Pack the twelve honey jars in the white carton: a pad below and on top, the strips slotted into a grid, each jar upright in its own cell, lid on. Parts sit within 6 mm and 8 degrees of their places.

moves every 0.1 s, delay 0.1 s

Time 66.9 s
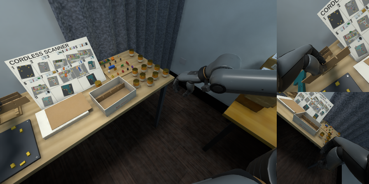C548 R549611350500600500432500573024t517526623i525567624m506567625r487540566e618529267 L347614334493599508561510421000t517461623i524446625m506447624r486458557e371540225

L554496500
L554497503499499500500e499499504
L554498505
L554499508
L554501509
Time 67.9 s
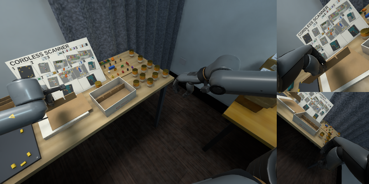C548 R549612350500600500432500573024t517526623i525567624m506567625r487540566e618529268 L406614342493600506563509422000t517461623i524446625m506447624r486458556e373554245

L551503516500500501500e516522544
L551503517e520519545
L551503518e524518544
L551504518499499500500e528516543
L550504519e533515542
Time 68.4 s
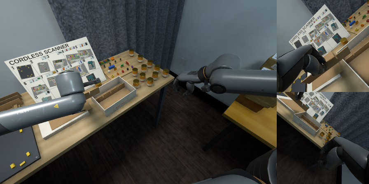C548 R549611350500600500432500573024t517526623i525567624m506567625r487540566e618529267 L431615350493600505563509423000t517461623i524446625m506447624r486458556e381562264

L549505521e536513539
L548506522500500501500e538510536
L547506524e541508533
L543507526e542506529
L536508526501499500500e539504523
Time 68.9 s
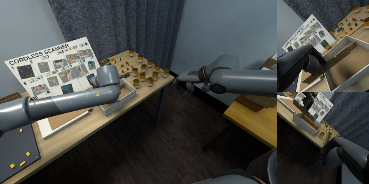C548 R549611350500600500432500573024t517526623i525567624m506567625r487540566e618529267 L458619362492600504564508423000t517461623i524446625m506447624r486458556e401569285

L524508521
L512505515
L504502508
hold
hold
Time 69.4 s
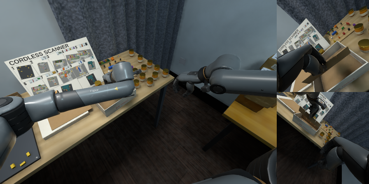C548 R549611350500600500432500573024t517526623i525567624m506567625r487540566e618529267 L467622370492600504565508424000t517461623i524446625m506447624r486458556e416571293

hold
L499503502499500499500
L499506504498499498500
L499506503
L500504501500500500500
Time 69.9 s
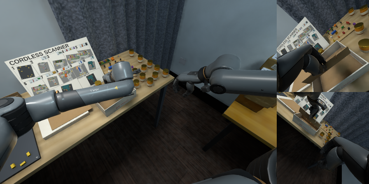C548 R549611350500600500432500573024t517526623i525567624m506567625r487540566e618529267 L467624372494600502565506425000t517461623i524446625m506447624r486458556e416571292

L501504501
L502503501
L502503501
L502503501
L501504501501500499500
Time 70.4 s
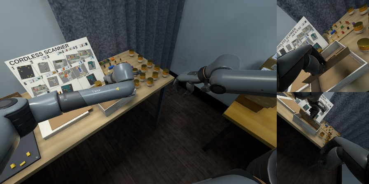C548 R549611350500600500432500573024t517526623i525567624m506567625r487540566e618529267 L468625372493600502565506424000t517461623i524446625m506447624r486458556e417572293

L499505500
L499506499501500499500
L499507499502500498500
L499507499502500498500
L499507499502500498500
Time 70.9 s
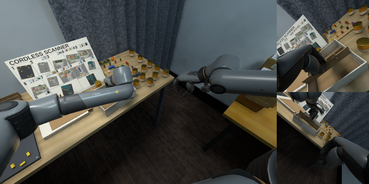C548 R549611350500600500432500573024t517526623i525567624m506567625r487540566e618529267 L467629372496600505565506425000t517461623i524446625m506447624r486458556e416574291

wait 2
L500500500
hold
L500501500
L500506500t502488496i499509497m500504498
L500512500t502489496
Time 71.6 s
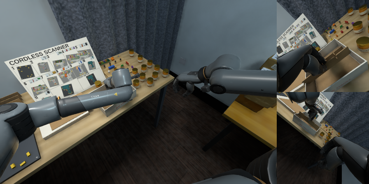C548 R549611350500600500432500573024t517526623i525567624m506567625r487540566e618529267 L467630372497600506566507425000t517461623i524446625m506447624r486458556e416575291

L501518500t502490497i499508497m500503498e503504500
L500521500
L500517500t502490497m500503499
L500510499t502490497i499507498
L500504499t502491497m500503499
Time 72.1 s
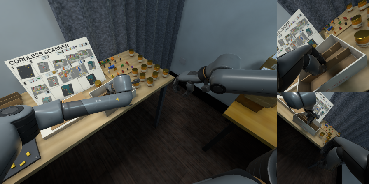C548 R549611350500600500432500573024t517526623i525567624m506567625r487540566e618529267 L468639372497600506566506425000t517461623i524447625m506446624r486458556e418578290

hold
hold
L500500500500500501500t501491497
hold
L500500500501498501500
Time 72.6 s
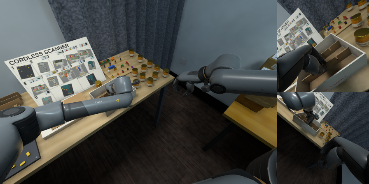C548 R549611350500600500432500573024t517526623i525567624m506567625r487540566e618529267 L468640372496600506566507425000t517462623i524447625m506446625r486458556e418578291

L499500500501497501500
L499501500
hold
hold
hold
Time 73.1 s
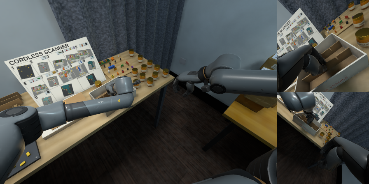C548 R549611350500600500432500573024t517526623i525567624m506567625r487540566e618529267 L467640372495600507567508427000t517462623i524447625m506446625r486458556e419579291

L500501500t501493498i500505498m500502499
Lt500498499i500502499m500501499
Lt500501500i500499500m500499500
Lt500501500i500499500m500499500
Lt500502500i500498500m500498500
Lt500502500i500497500m500497500
Lt500506500i501493500m500494500r500501502
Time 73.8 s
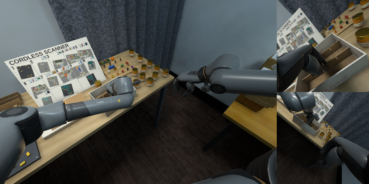C548 R549611350500600500432500573024t517526623i525567624m506567625r487540566e618529267 L467640372495600507567508427002t516464623i524446625m506445625r486458556e419579291

Lt500504500i501493500r500501505
Lt501502500r500501505
Li500498499r500501506
Lr500501505
Li500501500r500501504
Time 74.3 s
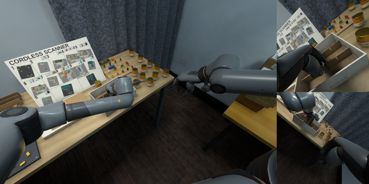C548 R549611350500600500432500573024t517526623i525567624m506567625r487540566e618529267 L467640372495600507567508427013t517468623i525438625m506439625r487459563e419579291

hold
Lr500500501
Lr500500501
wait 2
L499500499t500495500i499506500m500505500
hold
Li499507499m500505500
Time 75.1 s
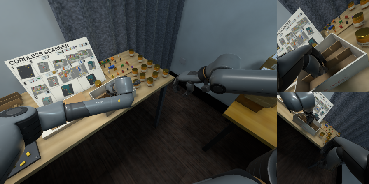C548 R549611350500600500432500573024t517526623i525567624m506567625r487540566e618529267 L467640372495600507567508427005t517465624i524443625m506442625r487460567e419579291

Lt500496500i499506499m500505500
Lt500496500m500505500
Lt500498499i500501499m500501499
L500499500t501494498i500502499m500501498r500500498
Lt501490496i500503498m500503497r500500497
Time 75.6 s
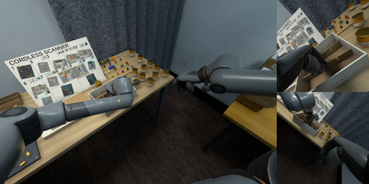C548 R549611350500600500432500573024t517526623i525567624m506567625r487540566e618529267 L467640372495600507567508427000t517463624i524447624m506445624r487460566e419579291

Li500505498
L500499500t501491497m500504498r500500497
Li499506498r500500497
Lr500500497
Lm500504499r500500497
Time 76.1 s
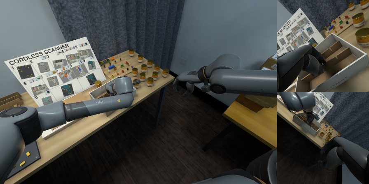C548 R549611350500600500432500573024t517526623i525567624m506567625r487540566e618529267 L467640372495600507567508427000t517461623i524447624m506446624r487460561e419579291

hold
Lr500499497
L500500500500499500500
L501500500500496500500
L501500499499495500500r500499499
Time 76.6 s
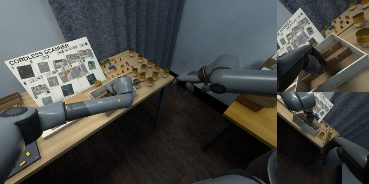C548 R549611350500600500432500573024t517526623i525567624m506567625r487540566e618529267 L467640372495600507568508428000t517462623i524447624m506446624r487459558e419579291

L501501499499497500500
L500501500
L499501500
hold
hold
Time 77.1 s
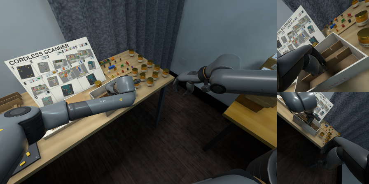C548 R549611350500600500432500573024t517526623i525567624m506567625r487540566e618529267 L467641372495600505571507430000t517462623i524447624m506446624r487458557e421579291

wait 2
Lt501496499i500503499m500502499
Lt500501500i500501500m500501500
Li500499500m500499500
Lt500501500i500498500m500498500
Lt500501500i500497500m500497500
Lt500502500i500497500m500497500
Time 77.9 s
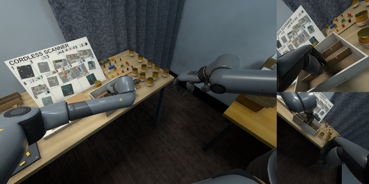C548 R549611350500600500432500573024t517526623i525567624m506567625r487540566e618529267 L467641372495600505571507430003t517464623i524445625m506444624r487458557e421579291

Lt500503500i500495500m500495500r500500501
Lr500501505
Li500497500
Lt500501500i500498500r500501506
Lr500501505
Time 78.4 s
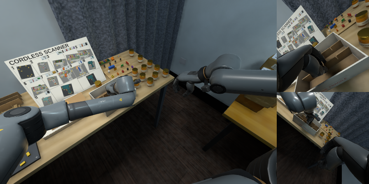C548 R549611350500600500432500573024t517526623i525567624m506567625r487540566e618529267 L467641372495600505571507430011t517467623i525440625m506439624r487459562e421579291

hold
Lr500500502
hold
Lr500500501
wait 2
L501499499t500506500i500495500m500495500
L502499498
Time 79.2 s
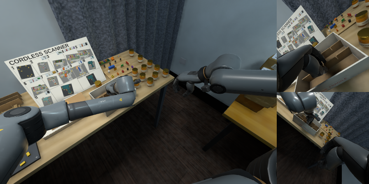C548 R549611350500600500432500573024t517526623i525567624m506567625r487540566e618529267 L467640372495600505571507430012t517467623i525439625m506439624r487460567e421579291

hold
hold
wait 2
L500499500
L500497500
L500494500
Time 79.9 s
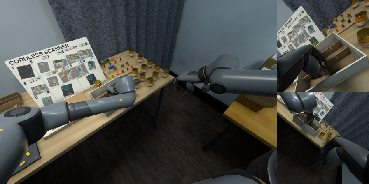C548 R549611350500600500432500573024t517526623i525567624m506567625r487540566e618529267 L468640371495600505571507430022t517473623i525434625m506434625r487460567e421579291

L499491500
L500489500
L500487500
L500484500e496491502
L500480499e496489503
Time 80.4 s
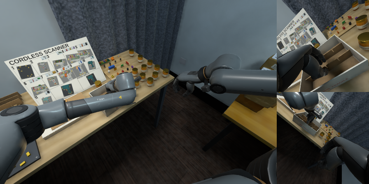C548 R549611350500600500432500573024t517526623i525567624m506567625r487540566e618529267 L468634372495600506571507430022t517473623i525434625m506434625r487460567e419576292

L498474498e493489501
L494470495500501499500e487488499
L485471487499504499500
L474476478499507500500
L465482470498509499500
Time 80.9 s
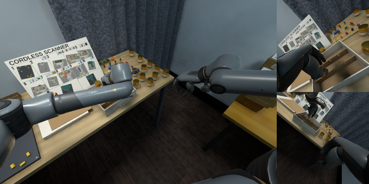C548 R549611350500600500432500573024t517526623i525567624m506567625r487540566e618529267 L463620367496600506568507427022t517473623i525434625m506434625r487460567e407571288

L460485466498510499500
L458488465498510499500e452487460
L458490465498510499500e455483455
L459491464498510499500e459480450
L458493463497510499500
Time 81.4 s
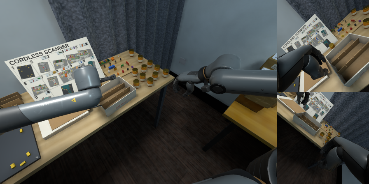C548 R549611350500600500432500573024t517526623i525567624m506567625r487540566e618529267 L441612349498600505553505415022t517473623i525434625m506434625r487460567e382563265

L458494464497510499500
L457495464498510499500
L457497464498510499500
L458498464498510499500
L459500466498510499500
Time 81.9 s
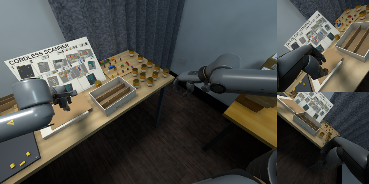C548 R549611350500600500432500573024t517526623i525567624m506567625r487540566e618529267 L418609329499600502535502406022t517473623i525434625m506434625r487460567e371544230

L462501468499509499500
L471502476499506500500
L482502485499504500500
L491502494
hold
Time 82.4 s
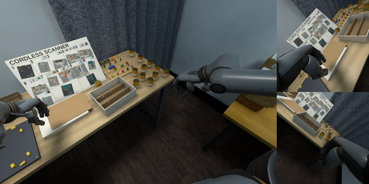C548 R549611350500600500432500573024t517526623i525567624m506567625r487540566e618529268 L403610317500600500523500403022t517473623i525434625m506434625r487460567e375529215

hold
hold
B501500500
B507500494
B519500482
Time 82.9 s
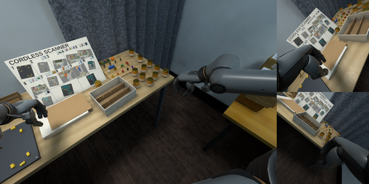C548 R549611350500600500432500573024t517526623i525567624m506567625r487540566e618529268 L402610316500600500523500403022t517473623i525434625m506434625r487460567e375528215

R500501502 B533499464
B545497446
R502503505 L501502506499501500500 B554496436
B559495435
B561494436
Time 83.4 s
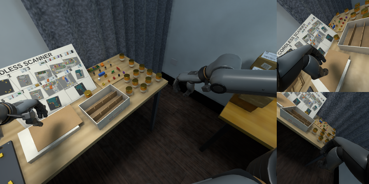C548 R550611350500600500432500573024t517526623i525567624m506567625r487540566e619529267 L403611316500600500522500402022t517473623i525434625m506434625r487460567e376528214

B559494439
B553495448
R500500499 B544496459
B533496471
B519497484
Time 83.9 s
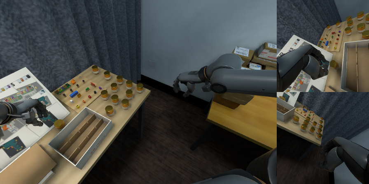C548 R549611349500600500432500573024t517526623i525567624m506567625r487540566e619529266 L403611316500600499522499402022t517473623i525434625m506434625r487460567e375528216

R499498497 L500498495 B506497500
B500497513
L499499496 B500497522
B501497531
L499501502500499500500 B502497541
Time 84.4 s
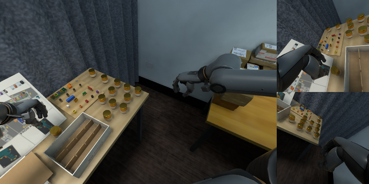C548 R549611350500600500432500573024t517526623i525567624m506567625r487540566e617529270 L402610316500600500522500402022t517473623i525434625m506434625r487460567e376528213

R499501502 L499501501 B502497551
B502497560
B502497568
R499499499 L499500498 B502497573
B503497577
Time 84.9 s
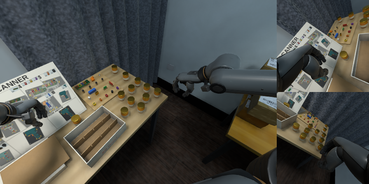C548 R549611350500600500432500573024t517526623i525567624m506567625r487540566e617529271 L402610316500600500523500403022t517473623i525434625m506434625r487460567e376528210

B504497579
R500500500 B504497580
B503497579
B504497574
L500499499 B504497568
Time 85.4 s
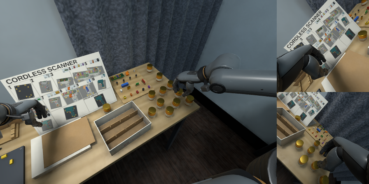C548 R549611350500600500432500573024t517526623i525567624m506567625r487540566e617529271 L402611316500600500523500403022t517473623i525434625m506434625r487460567e376528210

B504497562
B504497555
B504497545
L501500501 B503497534
R501500500 B503497523
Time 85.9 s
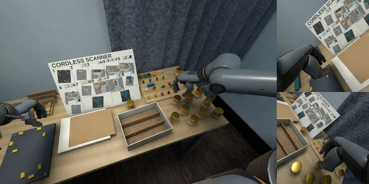C548 R549611350500600500432500573024t517526623i525567624m506567625r487540566e618529269 L402611316500600500523500403022t517473623i525434625m506434625r487460567e376528212

R502500499 B502496511
L501499501
hold
hold
hold
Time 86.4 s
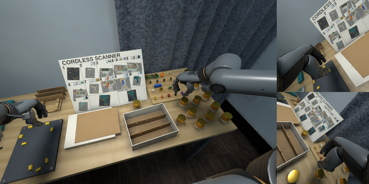C548 R549611350500600500432500573024t517526623i525567624m506567625r487540566e618529267 L402610316500600500523500403022t517473623i525434625m506434625r487460567e375528214

hold
hold
hold
L496499506t500497500i500503500m500503500 B500500500
L490500515501500500500t500495500i500505500m500505500
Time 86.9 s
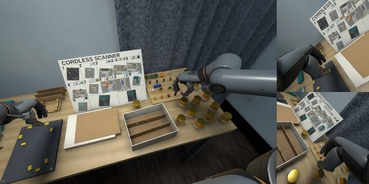C548 R549611350500600500432500573024t517526623i525567624m506567625r487540566e618529267 L402610317499600500523500403021t517472623i525434625m506435625r487460567e375529215

L482502527501501500500m500504500
L475504538502501500500i500502499
L471507543502501500500t501490497i500505498m500505498r500500498
L470510545503501501500t500499500i500501500m500501500r500499500
L470512545503501501500t501495499i500503500m500503499r500500499
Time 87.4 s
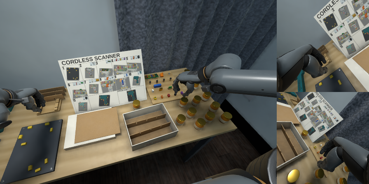C548 R549611350500600500432500573024t517526623i525567624m506567625r487540566e618529267 L389613337500600503521503402006t517463622i525441623m506441624r487460566e371542227

L471514544503501501500t501491497i500505499m500504498r500500497
L471517544503501500500t500503501i500498501m500498501r500500501
L471520543503501500500e505524535
L472521541503501501500e508522535
L475520538503501501500e510521534
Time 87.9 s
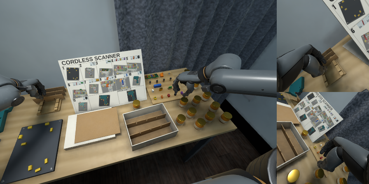C548 R549611350500600500432500573024t517526623i525567624m506567625r487540566e618529267 L373623361500600507519507402010t517466623i525439625m506439625r487460567e373556246

L482517528503500501500
L489511517
L494505507
hold
hold
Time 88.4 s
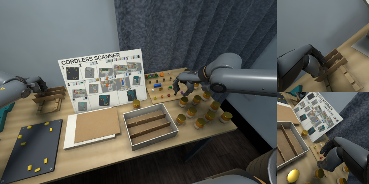C548 R549610350500600500432500573024t517526623i525567624m506567625r487540566e618529267 L367627370499600510519510402011t517467623i525439625m506439625r487460567e376561254

hold
L500504499
L501509498
L501514497501500500500
L501516498
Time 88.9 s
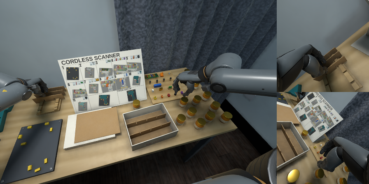C548 R549610350500600500432500573024t517526623i525567624m506567625r487540566e618529267 L367631369499599510519510402011t517467623i525439625m506439625r487460567e376563253

L501516499
L500514499
L500510500
L500507500
hold
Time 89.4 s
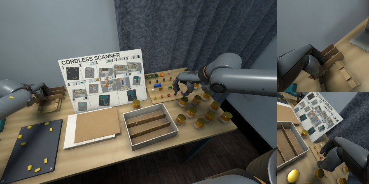C548 R549610350500600500432500573024t517526623i525567624m506567625r487540566e618529267 L367638369499599511519511402011t517467623i525439625m506439625r487460567e377567254

hold
L500500500
hold
Lt500498500i500504500m500503500
L499500501t500496500i499506500m500505500
L499501502t500495500i499506500m500506500
Li499506499m500506499
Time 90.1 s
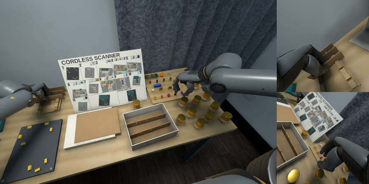C548 R549610350500600500432500573024t517526623i525567624m506567625r487540566e618529267 L367638370499599511519511402005t517465623i524443625m506443625r487460567e377567254

Lt500496500i500505499m500505499
Lt500499499i500502499m500501499
Lt501492497i500504498m500502498r500500498
L500497499t501486495i499507497m500505497r500500497
L500493500t501485494i499508497m500506497
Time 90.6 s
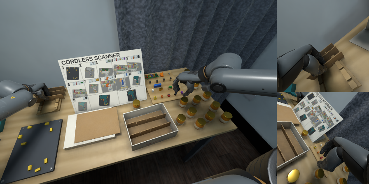C548 R549610350500600500432500573024t517526623i525567624m506567625r487540566e618529267 L367638370499599511519511402000t517462623i524446624m506447624r487459565e377567255

L500486500t501486495r500500497
L500480500t502487495r500500497
L501473498500501500500r500500497
L503469496500502500500r500500497
L509469487500505500500
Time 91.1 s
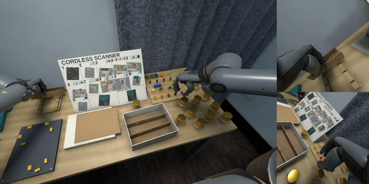C548 R549610350500600500432500573024t517526623i525567624m506567625r487540566e618529267 L368626369499599511518511402000t517461623i524446624m506447624r487459561e375561252

L517471478500509500500r500499497e491474476
Re500498501 L528476473499512500500
L538482471499514500500
L545489472499515500500r500499498
L549491476500515500500
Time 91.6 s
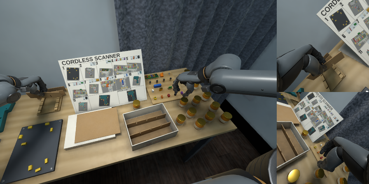C548 R549611350500600500432500573024t517526623i525567624m506567625r487540566e618529268 L382615356499599511498511401000t517461623i524446624m506447624r487458558e372552241

L551495479500516500500
L552497481499516499500e500491495
L553498482499515499500e500493498
L553498483500515500500
L553500484500516500500
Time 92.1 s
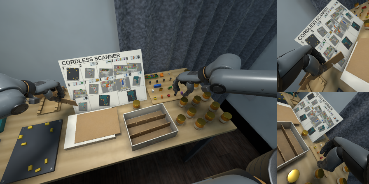C548 R549611350500600500432500573024t517526623i525567624m506567625r487540566e618529267 L410613345502599511470511405000t517461623i524446624m506447624r486458556e371547235

L553501485500516500500
L553501486500515500500
L554501487500515500500
L554501487500515500500
L553502487500515500500
